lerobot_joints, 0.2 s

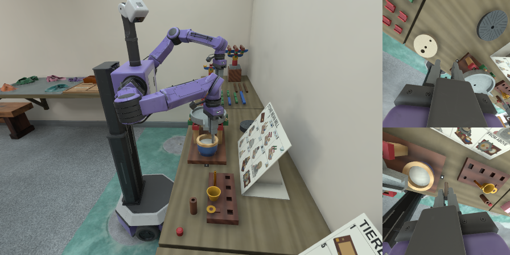R joints 126 79 61 113 -45 -114 48, 455 -374 991, 1 -1 -100, 38 -93 1, 12. L joints 140 23 43 84 -14 -94 87, 556 156 1082, 0 0 -100, 37 -93 0, 30. Torso joints 725. Base. Camera 359 -1159 1434, 0 88 -47, 100 -2 -4
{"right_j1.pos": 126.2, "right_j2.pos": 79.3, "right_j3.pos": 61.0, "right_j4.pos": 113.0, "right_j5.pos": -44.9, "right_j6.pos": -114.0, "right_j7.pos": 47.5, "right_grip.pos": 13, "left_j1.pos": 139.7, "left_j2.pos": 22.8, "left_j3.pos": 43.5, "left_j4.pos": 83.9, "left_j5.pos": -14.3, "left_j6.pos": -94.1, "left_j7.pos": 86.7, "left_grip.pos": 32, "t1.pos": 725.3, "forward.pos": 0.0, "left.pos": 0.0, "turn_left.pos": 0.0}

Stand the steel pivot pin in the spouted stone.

{"right_j1.pos": 127.8, "right_j2.pos": 70.1, "right_j3.pos": 64.3, "right_j4.pos": 114.9, "right_j5.pos": -37.4, "right_j6.pos": -114.7, "right_j7.pos": 58.1, "right_grip.pos": 0, "left_j1.pos": 139.7, "left_j2.pos": 22.9, "left_j3.pos": 43.4, "left_j4.pos": 84.0, "left_j5.pos": -14.4, "left_j6.pos": -94.1, "left_j7.pos": 86.7, "left_grip.pos": 32, "t1.pos": 725.7, "forward.pos": -0.1, "left.pos": 0.0, "turn_left.pos": 0.0}
